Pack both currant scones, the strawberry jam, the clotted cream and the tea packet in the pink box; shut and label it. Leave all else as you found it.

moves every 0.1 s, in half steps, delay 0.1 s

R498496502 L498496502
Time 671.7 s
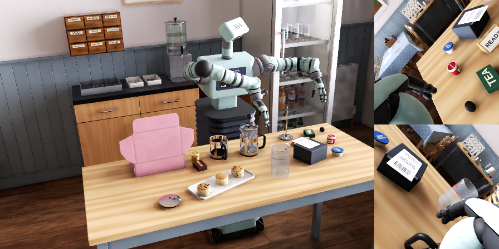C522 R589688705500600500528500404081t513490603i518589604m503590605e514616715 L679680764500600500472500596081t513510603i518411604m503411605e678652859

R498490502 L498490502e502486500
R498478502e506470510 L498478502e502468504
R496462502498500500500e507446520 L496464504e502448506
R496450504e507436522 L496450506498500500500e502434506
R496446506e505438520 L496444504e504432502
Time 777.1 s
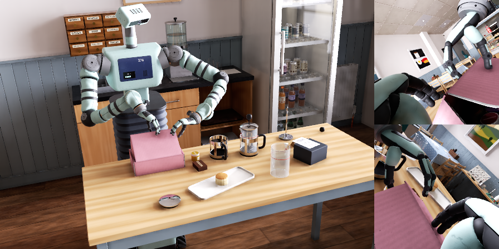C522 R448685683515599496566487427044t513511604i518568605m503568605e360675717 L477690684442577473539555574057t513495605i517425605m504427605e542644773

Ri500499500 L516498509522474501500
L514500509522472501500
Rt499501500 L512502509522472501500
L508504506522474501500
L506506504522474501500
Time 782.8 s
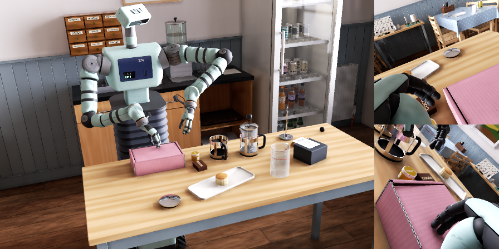C522 R448704686512599500567492426041t513513604i517567605m503566605e357679724 L484686689455588486467498594058t512496605i518425605m504426605e544612760

R498500502m500503501 L498496502
hold
R498484500t500507500i500494500m500496501
R494452500t500512500i500489500m500490500
R474430497500496500500t500512500i500488500m500488500
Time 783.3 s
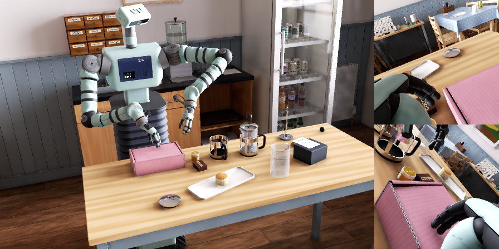C522 R447700686512599500567492426033t513517604i517562605m503563605e358679723 L484686689455588486467498594058t512496605i518425605m504426605e544611761

R446430491498492500500i500491500m500491500
R427434487496488502500t500504499i500496499m500498499
R417438484498488502500t500499500i500498500m500498500
R413438484498488502500t500502500i500498500m500496500
R415440484498488502500
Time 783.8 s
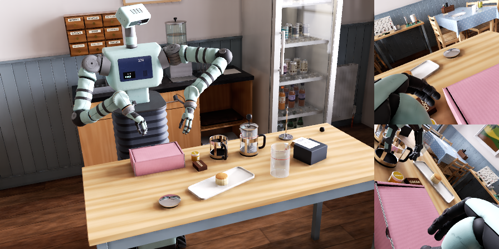C522 R428682682511599499574491433017t513524604i517553605m503554605e343673717 L484686689455588486467498594058t512496605i518425605m504426605e544611761

R417440484498488502500i500498499m500499499
R417440484496488502500t501511497i500492498m500497499
R415438484496488502500t500501500i500499500m500499500
R417440484498488504500t500506498i500497499m500497499
R417440484498488504500t499496501i500504501m500501500e434448503
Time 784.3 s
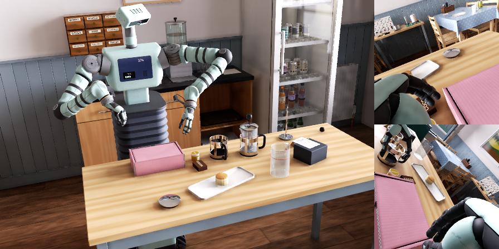C522 R406666677509600497581491443006t513531603i517549604m503550604e322659714 L484686689455588486467498594058t512496605i518425605m504426605e544611761

R415440484498488502500m500501501e439452511
R419442486498488502500e443452513
R429448487498490502500t500498501e453456514
R448462490498492502500
R476480497
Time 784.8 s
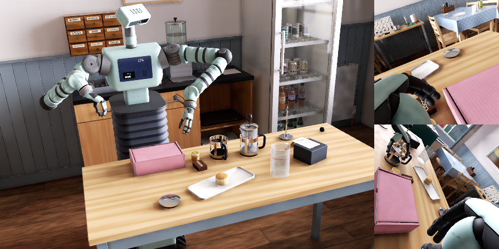C522 R386653673508600496587491452012t512527604i517552605m503551605e308647718 L484686689456589486467498594058t512496605i518425605m504426605e544611761

hold
hold
hold
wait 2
L500496502
L500492498498498500500e504510506
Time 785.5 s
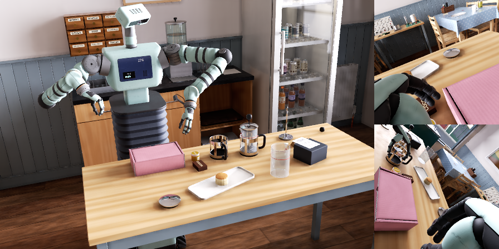C522 R385652673508600496587491452012t513527604i517552605m503551605e308647718 L484686689456589486467498594058t512496605i518425605m504426605e544611761

L504484494494496500500e505522514
L508476494492494498500e507528520
L518470493490492496500e511528529
L528464493490490494500e512532537
L542456496488486491500e512536547
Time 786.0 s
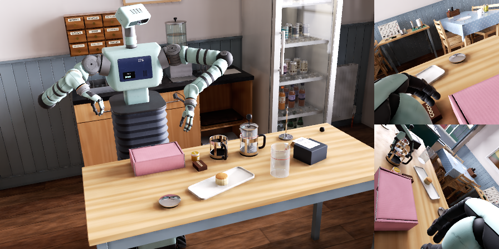C522 R385652673508600496587491452012t513527604i517552605m503551605e308647718 L487681686459589479462505592058t512496605i518425605m504426605e547618768

L558454501489484487500e511538555
L574450507491482484500e511534561
L585448518493482478500e509532564
L595446529495480476500e507522566
L598446539499480474500e505514566
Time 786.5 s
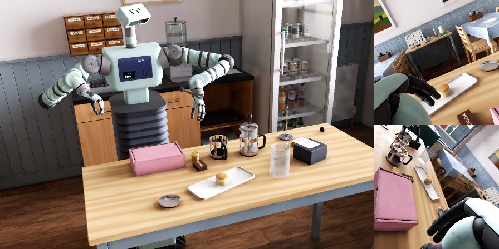C522 R385652673508600496587491452012t513527604i517552605m503551605e308647718 L507668688477592467450519585058t512496605i518425605m504426605e549626785

L598446547501482470500e503510566
L590448550503484470500e501506562
L580452552505484472500e499502554
L568454549505486474500e498496544
L556460545507488476500e498494536
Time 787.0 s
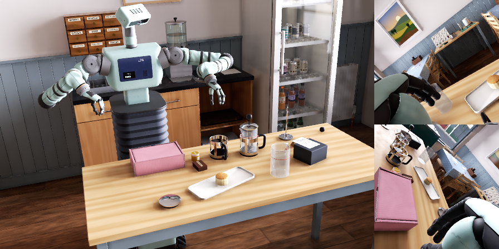C522 R385652673508600496587491452012t513527604i517552605m503551605e308647718 L532654701507594468444530577058t512496605i518425605m504426605e550626801

L540468536507492480500e499496528
L525478525505494486500e499496518
L513488515e500500510
hold
hold
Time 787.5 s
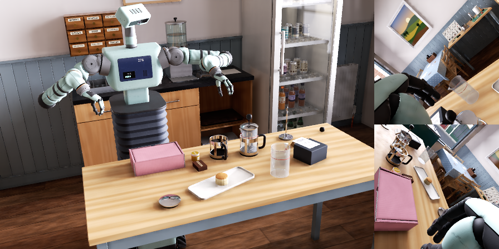C522 R385652673508600496587491452012t513527604i517552605m503551605e308647718 L541648708520594473443534575058t513496605i518425605m504426605e549625806

L498496502
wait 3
L500496502
hold
L500498502
hold
hold
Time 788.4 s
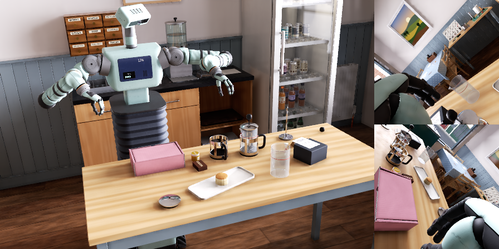C522 R385652673508600496587491452012t513527604i517552605m503551605e308647718 L541648708520594473443534575058t513496605i518425605m504426605e549625806

hold
B502505500
B506518502
L506500502500500500500 B511532503
B515543503
B517549504
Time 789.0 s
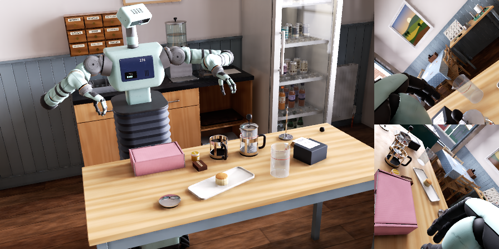C522 R394652672508600496587491452012t513527604i517552605m503551605e322647716 L550647709521594473443535575058t513496605i518425605m504426605e562625807

B517549504
B515543504
B511531503
B505516501
hold
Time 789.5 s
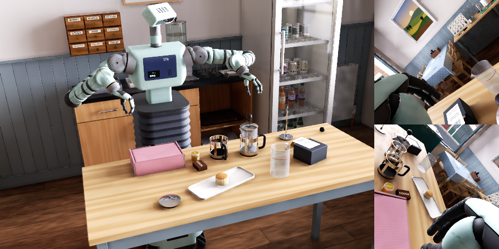C522 R424652670507600496588492453012t513527604i517552605m503551605e343647715 L579649709520594473442534574058t513496605i518425605m504426605e583624807

hold
hold
hold
hold
hold
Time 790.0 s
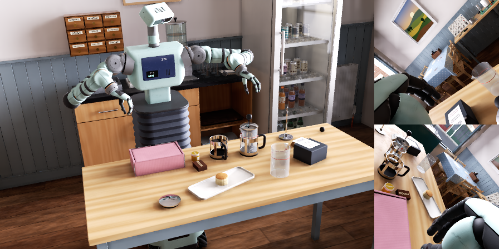C522 R421652670508600496588491453012t513527604i517552605m503551605e343647714 L576648709521594473442534574058t513496605i518425605m504426605e583625807

hold
hold
hold
L500500500498500498500t500501500i500501500m500501500
L524522495490502494500t500495500i500507500m500506500
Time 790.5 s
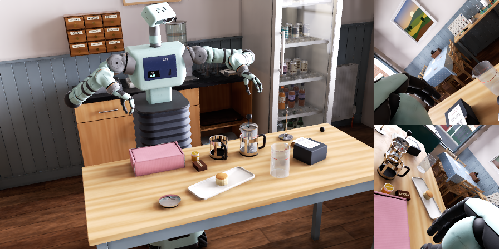C522 R421652671508600496588491453012t513527604i517552605m503551605e343647714 L577648709521594473442534574058t512496605i518425605m504426605e583625807

L546546492482504489500t500489500i500512500m500512500
L561560491479504487500i500512500m500512500
L565564489477506485500t500490500i500505500m500505500
L565566489475506481500t500497500i500503500m500503500
L563566489475504481500t500497500
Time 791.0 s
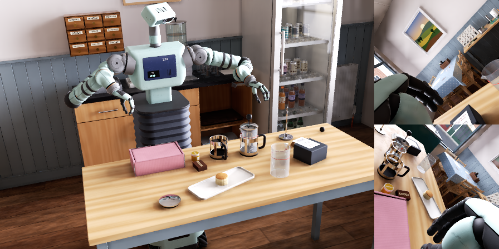C522 R422652671508600496588491453012t513527604i517552605m503551605e343647714 L592662705530585456450553569034t513484605i518438605m504438605e576643815

L563566487475504483500t500498500i500503500m500502500
L565566487473506483500t501491498i499507499m500504499
L567566487473506481500t500499500i499500500m500501500
L565566487475506483500t500501500i500498500m500499500
L559566485479504485500
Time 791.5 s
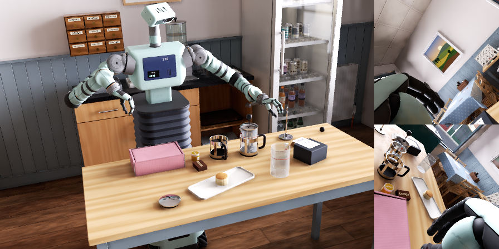C522 R422652670508600496588491453012t513527604i517552605m503551605e343647714 L612682700540564434466577554027t513480604i517441605m504440605e560668810

L549568484483502487500
L533568480490502492500
L521564477496500498500
L517552477
L513546479
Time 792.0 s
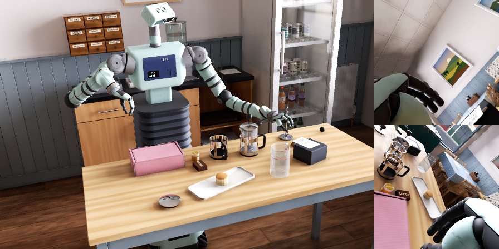C522 R421652670508600496588491453012t513527604i517552605m503551605e343647714 L621699695542556429472583548030t513482605i518439605m504439605e546680785

L507526488
hold
hold
hold
hold
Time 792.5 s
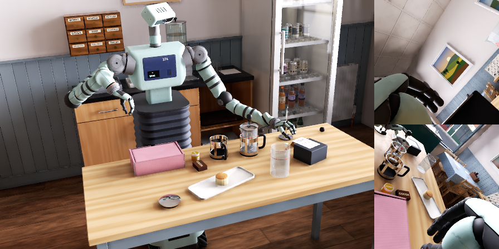C522 R421652670508600496588491453012t513527604i517552605m503551605e343647715 L623704693543556429471583548030t513482605i518439605m504439605e546679780

hold
L502496500
hold
hold
hold
L513500485t500498500
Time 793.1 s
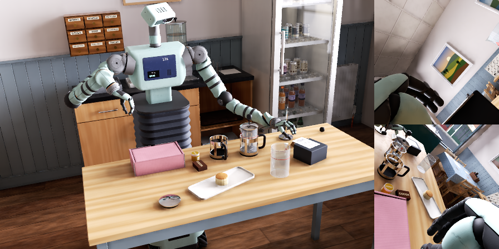C522 R421652670508600496588491453012t513527604i517552605m503551605e343647714 L623704692543556429471583548030t513482605i518439605m504439605e546679780

L526502465t500494499i500503500m500502500
L528504459t500498500i500502500
L524504463t500497500m500501500
L513498479t501493498i500504499m500503499
L502494494t500499500i500501500m500501500
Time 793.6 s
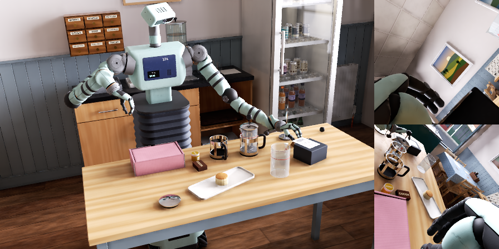C522 R422652670508600496588491453012t513527604i517552605m503551605e343647714 L629705683543555429472583547024t513478604i518441605m504441605e554668765

L498496502t500503500
L498496504t499502501i500500501m500501501
Lt500498500i500504500m500504500
Lt500497500i500505500m500505500
Lt500496500i500505500m500505500
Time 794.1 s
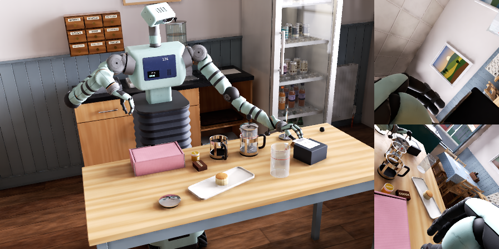C522 R421652671508600496588491453012t513527604i517552605m503551605e343647715 L629705683543556429471583548019t513476604i518445605m504444605e554668765

Li500505500m500505500
Lt500497500i500505500m500505500
Lt500497500i500505500m500505500
Lt500497500i500505500m500505500
Lt500497500i500506500m500505500
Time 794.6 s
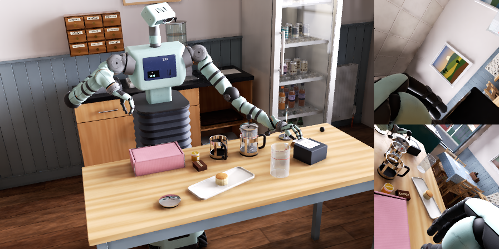C522 R421652670508600496588491453012t513527604i517552605m503551605e343647715 L629705683543556429471583548007t513472604i518452606m504452605e554668765

Lt500497501i500506500m500505500
Li500502500m500504500
Lt500496498i500504498m500501498
Lt501490496i499506497m500503498
Lt501486494i499508496m500504497
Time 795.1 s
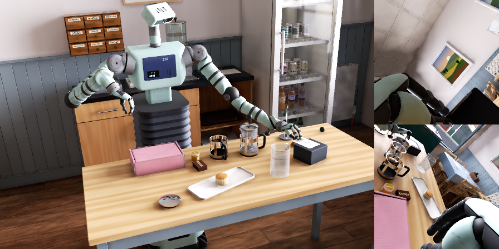C522 R421652670508600496588491453012t513527604i517552605m503551605e343647714 L629705683543556429471583548002t513470605i518457606m504456605e554668765

Li499507496
L500496502i499506496
L500496502t501489496
L500496500i500508496
L502494500
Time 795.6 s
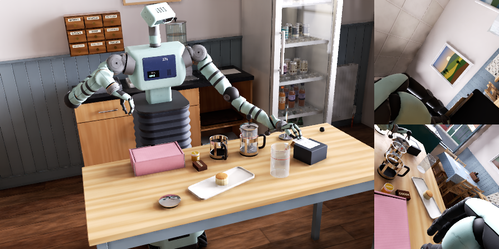C522 R421652670508600496588491453012t513527604i517552605m503551605e343647714 L629704683543556429472583548000t513467603i517457605m504456605e554668765

L502492500
L500492500
L500492500
L500490500
L500490498
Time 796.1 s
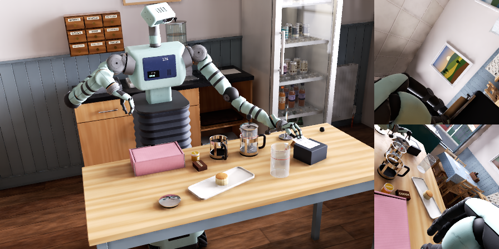C522 R421652670508600496588491453012t513527604i517552605m503551605e343647714 L630703683543556429471583548000t513467603i518458605m504457604e554669766

L500492500
hold
hold
L498474504
L496448506
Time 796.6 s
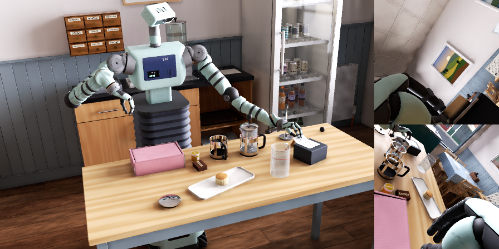C522 R421652670508600496588491453012t513527604i517552605m503551605e343647714 L630702682543556429471583548000t513467603i518458605m504457604e553670768

L491426514
L487408519
L481398521
L473396521498504500500
L465398520498506500500
